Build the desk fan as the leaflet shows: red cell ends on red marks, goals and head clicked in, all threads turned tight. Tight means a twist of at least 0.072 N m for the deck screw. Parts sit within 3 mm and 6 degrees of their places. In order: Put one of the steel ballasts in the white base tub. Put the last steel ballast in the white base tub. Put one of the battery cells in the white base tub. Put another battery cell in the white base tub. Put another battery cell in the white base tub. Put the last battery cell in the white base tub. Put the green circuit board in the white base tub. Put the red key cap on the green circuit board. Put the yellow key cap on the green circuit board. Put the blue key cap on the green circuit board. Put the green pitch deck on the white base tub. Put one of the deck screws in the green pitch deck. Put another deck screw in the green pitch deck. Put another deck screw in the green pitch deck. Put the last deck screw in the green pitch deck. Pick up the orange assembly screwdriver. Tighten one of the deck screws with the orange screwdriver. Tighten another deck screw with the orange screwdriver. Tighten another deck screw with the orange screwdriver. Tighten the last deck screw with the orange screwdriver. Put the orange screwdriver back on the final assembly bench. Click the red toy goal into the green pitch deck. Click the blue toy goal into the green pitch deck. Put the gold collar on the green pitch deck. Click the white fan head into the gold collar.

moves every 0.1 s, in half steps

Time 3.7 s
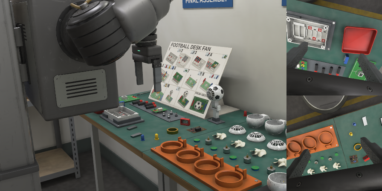C515 R501563522500600500456500590110e545474485 L455581625506600496452506588110e397482632

L487502490493498493500e462526495
L490506487493500493500e462532497
L492508483491500493500e464536497
L497508477489502491500e462542497
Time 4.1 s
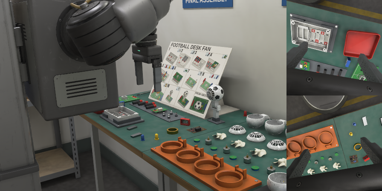C515 R501563522500600500456500590110e545474485 L453581623511599491452514587110e389488631

L503510474487504490500e472542498
L510510471487506490500e478546501
L515512466487510488500e482552502
L519512460487512488500e483556504
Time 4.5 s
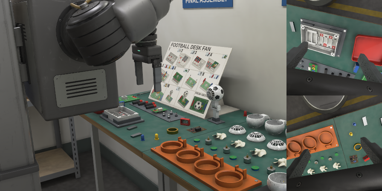C515 R501563522500600500456500590110e545473485 L454584617517597481457525587110e384497631

L523510459487514488500e495556505
L530508457487516488500e503556508
L536504454490520487500e513554510
L538502453490522487500
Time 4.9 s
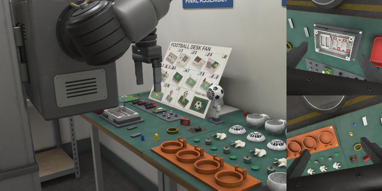C515 R501563522500600500456500590110e545474485 L460585608523593471470535589110e384508633

L543498451491524489500
Re500498500 L543496451491526489500e538542515
L545492451493528489500e543534514
L544488455496530487500e548520516
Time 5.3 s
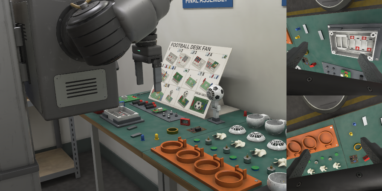C515 R501563522500600500456500590110e544473485 L468585599524589462489542590110e391517635

L542484455497532490500e555518515
L540482459501532490500e560510516
L535480462503532492500e561500514
L532478468505534493500e561492512
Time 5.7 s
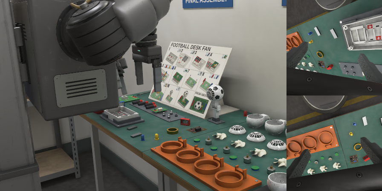C515 R501563522500600500456500590110e544473485 L476581590521588456512542590110e403519638

L528476473509534493500e565484512
L525476477511532495500e563474508
L522474483513530496500e560462508
L517474490512530498500e554456507
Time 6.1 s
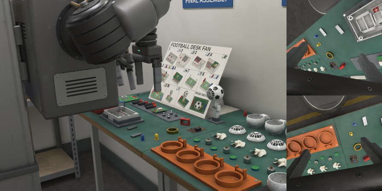C515 R501563522500600500456500590110e545473485 L481576586515590458534535587110e416514640

L513474496514528498500e548456502
L510470501516526498500e545448498
L507472505518524498500e541446495
L507472509520522501500e539442495
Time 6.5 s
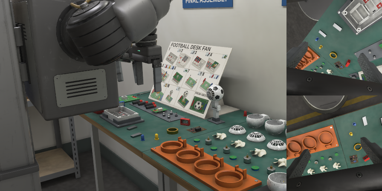C515 R501563522500600500456500590110e544473485 L483571586509594466550525583110e424504640

L504472513520520503500e537440491
L502472516520518503500e530442490
L500472518518516502500e522446489
L498472518518514502500e516444488
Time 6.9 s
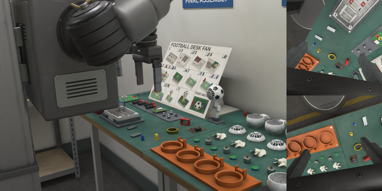C515 R501563522500600500456500590110e544473485 L484565589504598478561515578110e430493638

L497472520518512502500e514446486
L495474520516510502500e510452485
L495476520516508502500e506456487
L495478520514506502500e504460486
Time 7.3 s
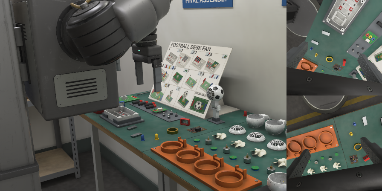C515 R501563522500600500456500590110e544473485 L483560593502599490566507575110e432483635

L496480518512506502500e504466486
L496482516510504501500e502470488
L496484514510504501500e502472488
L496486512508502501500e499476490
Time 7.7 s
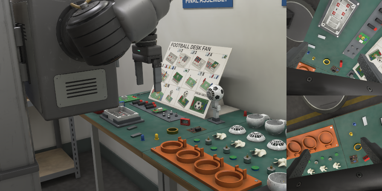C515 R501563522500600500456500590110e544473485 L482556596501600497569501573110e433476633

L497490508506502501500
L498494504
hold
hold
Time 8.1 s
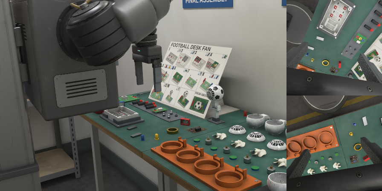C515 R501563522500600500456500590110e544473485 L482555598500600500569500572110e432474632

L500502498500500502460
L501512490500502502460e511492495
L502526482500508500460e519488490
L502542472500526500460e531498494
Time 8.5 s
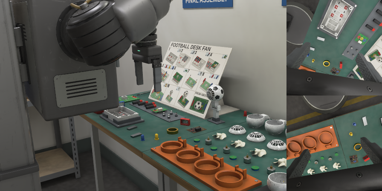C515 R501563522500600500456500590110e544473485 L482558596500600500571500571093e434473631

L501556464500544500460e545514498
L501564460500560500460e554526501
L501566460500570500465e561532500
L503566460500576500500e565536498
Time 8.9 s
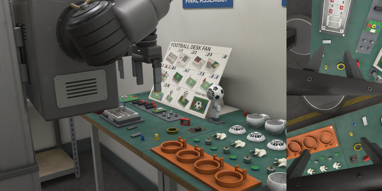C515 R501563522500600500456500590110e544473485 L482570588499600500592500539035e445477630

L501566460498576500500e563540494
L501566462498576500500
L501568464500576500500
L502572470500576500500
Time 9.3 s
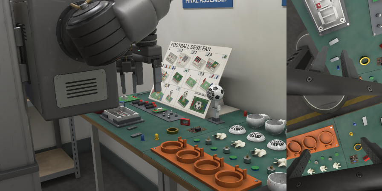C515 R501563522500600500456500590110e544473485 L482583581499600500599501487029e459486629

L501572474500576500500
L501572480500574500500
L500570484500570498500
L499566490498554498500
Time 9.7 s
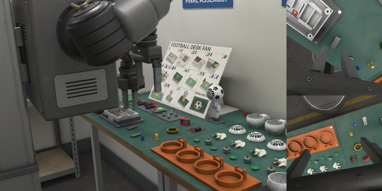C515 R501563522500600500456500590110e544473485 L483598576499600501580501440029e468500627

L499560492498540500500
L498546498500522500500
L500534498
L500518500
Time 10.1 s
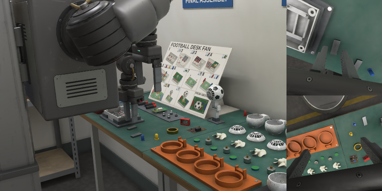C515 R501563522500600500456500590110e544473485 L483608576499600500567501426029e470510627

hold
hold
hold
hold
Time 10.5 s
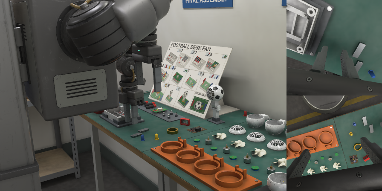C515 R501563522500600500456500590110e544473485 L482609576499600500567501426029e469511627

hold
L502484498
L507472495500502500500
L525468477500508500500
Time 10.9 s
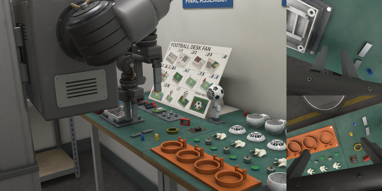C515 R501563522500600500456500590110e544473485 L483606575500600500567500425029e470509627

L548476458500512500500
L557496449500514500500
L554516455500514500500
L532530472500510500500
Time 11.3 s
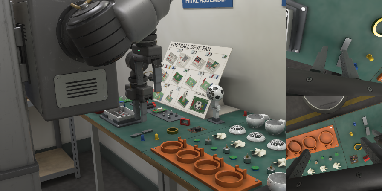C515 R501563522500600500456500590110e544473485 L493605567499600500560501420029e481508619

L513528490
L500518500
hold
hold
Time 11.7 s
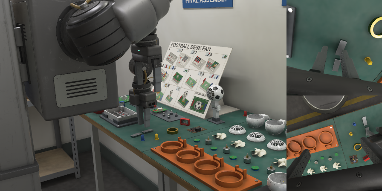C515 R501563522500600500456500590110e544473485 L494609565500600500558500419029e483511617

R500500498
hold
L504500497500504500500
L509498491500508500500
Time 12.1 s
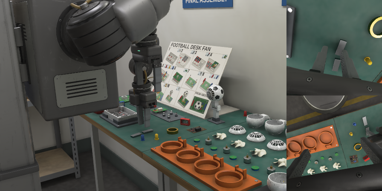C515 R501563522500600500456500590110e544473485 L495609565500600500558500418029e483511617

L514498488500510500500
L514498486500510500500
L509500489500508500500
hold
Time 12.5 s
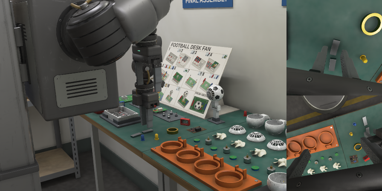C515 R501563522500600500456500590110e544473485 L497609563500600500552500415029e486511615

hold
hold
L500510500
L500522500e502512496
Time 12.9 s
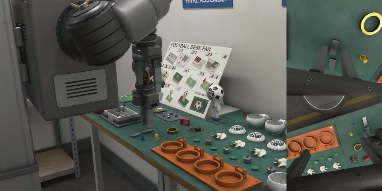C515 R501563522500600500456500590110e544473485 L497609563500600500552500414029e486512615

L500526500
L500520500
L500510500
L500504500500500498483
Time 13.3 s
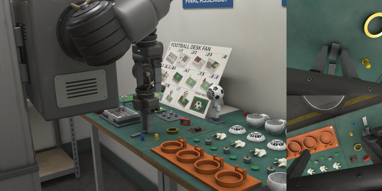C515 R501563522500600500456500590110e544473485 L497614563500600500552500414029e486515614

L500502500
L500500500500500500500
L500500500
L500498500
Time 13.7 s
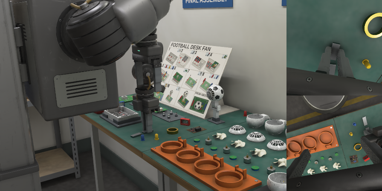C515 R501563522500600500456500590110e544473485 L497614563500600500552500414015e486515614

L500484500500500500496
L498468504
L487444521
L473430541500502500500
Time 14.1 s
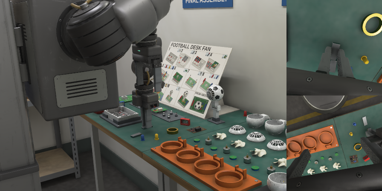C515 R501563522500600500456500590110e544473485 L497608564500600500552500414015e485510616

L453438570
L437462595
L432486604500502502500e365486577
L435500600e365496565
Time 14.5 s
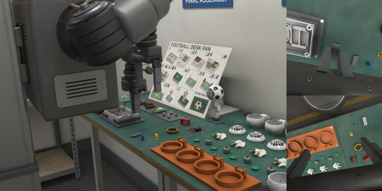C515 R501563522500600500456500590110e545473485 L487599578500600500551500414015e463503630

L445512586500502500500e383512543
L457518565e405520530
L475522539e446520515
L488524517e483518504
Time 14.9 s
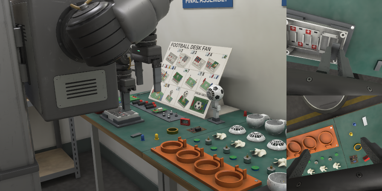C515 R500563522500600500456500590110e544474485 L477602595500600500550499413015e443506637

hold
L502506500
hold
hold
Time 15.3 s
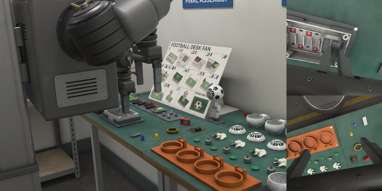C515 R501563522500600500456500590110e545473485 L476604596500600500550500413015e443507638

hold
L498508498
L498518498
L498522498
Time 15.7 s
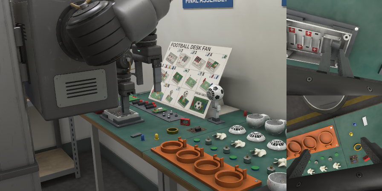C515 R501563522500600500456500590110e544473485 L476606595500600500550500413015e443508638

L500518498
L500516500
L500514500
hold
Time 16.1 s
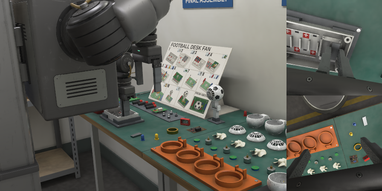C515 R501563522500600500456500590110e544473485 L476610595500600500550500413015e444511638

hold
hold
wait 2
R512502487e504490486 L500500500500502500510
R525506475500504500500e512480471 L500498500500502500506
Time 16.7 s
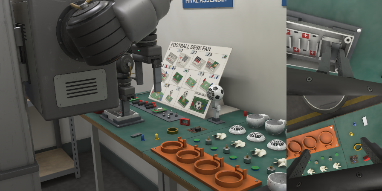C515 R501564522500600500456500590110e545473484 L476610595500600500549500413020e444511638

R544510455500516500500e530486452 L500486498
R558514441500530500500 L503470494
R570516430500542500500 L508456473502498500500
R574518425500552500500 L517450444502496500508
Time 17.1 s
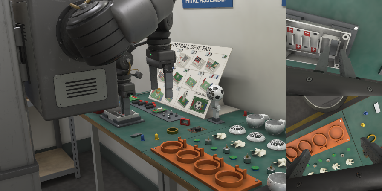C515 R512566511500600500473500596110e553472472 L477605594501600500549500413021e445508637

R576518423500556500500 L526460407500492502500e614466458
R576518423500556500500 L534478379500488502500e654474433
R576518423500556500500 L536498365500488502500
R576518423500556500500 L535510369500488500500
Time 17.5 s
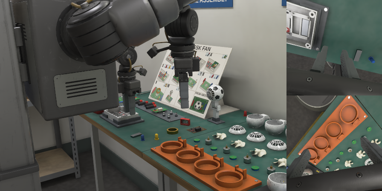C515 R527570496500600500512500599110e563476452 L483600572500600501555501416029e473503624

R574520425500556500500e530520393 L528526393498490500500
R574518427500556500500e520520396 L520538422498492500500
R571518431498556500500e515520397 L510542457
R569518432498552500500e511526403 L502534482
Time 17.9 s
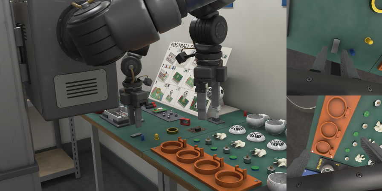C515 R540573483499600501545500589110e568481431 L487605556500600500559500420029e492510609

R560520439500540498500e505522416 L500520498
R549522450500528498500
R530524470500514500500
R514524488498506500500
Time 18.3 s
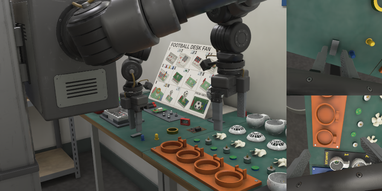C515 R552578470499600501567500574110e569486417 L487609555500600500560500420029e492513609

R502516498
R500506502
hold
hold
